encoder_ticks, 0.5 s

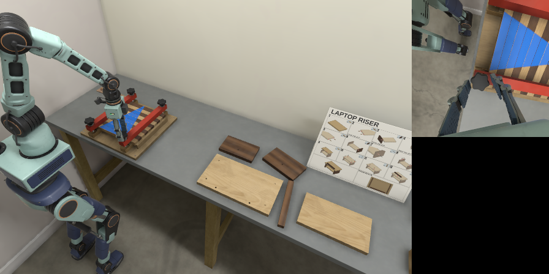R joints 80 17 49 133 -20 38 -134, 305 -196 130, 0 0 -100, 89 46 0, 57. Torso joints 402. Base. Camera -328 -990 991, 64 35 -68, 49 -87 2
2956,2236,2601,3557,1819,2481,524,57,402,0,0,2048

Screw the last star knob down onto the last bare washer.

2954,2236,2599,3557,1819,2481,528,35,402,0,0,2048
